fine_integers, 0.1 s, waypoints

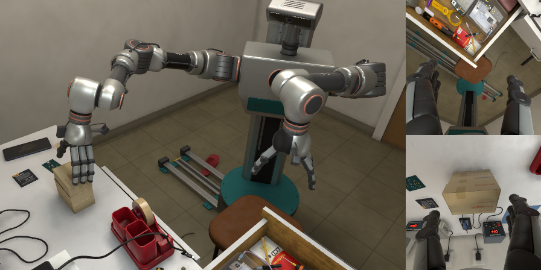R 701 -608 137, 28 -20 -94, 58 82 0, 126, tips 0 -76 145, 23 74 147, 0 74 147, -23 74 147. L 670 0 214, 0 0 -100, 0 -100 0, 126, tips 0 76 145, 23 -74 147, 0 -74 147, -23 -74 147. Base. Camera 1365 -106 804, -80 -13 -58, -20 98 5
70082,-60819,13699,8492,26716,-1487,12610,0,-7592,14479,2303,7367,14689,0,7393,14670,-2303,7400,14680,67037,36,21372,31416,5,-1,12610,0,7572,14487,2303,-7401,14657,0,-7401,14657,-2303,-7401,14657,0,0,0

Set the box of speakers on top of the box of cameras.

68614,-59633,17516,8359,26721,-1475,12610,0,-7577,14487,2303,7346,14705,0,7384,14677,-2303,7390,14687,67033,38,21366,31416,5,-1,12610,0,7572,14487,2303,-7401,14657,0,-7401,14657,-2303,-7401,14657,-4,-12,6
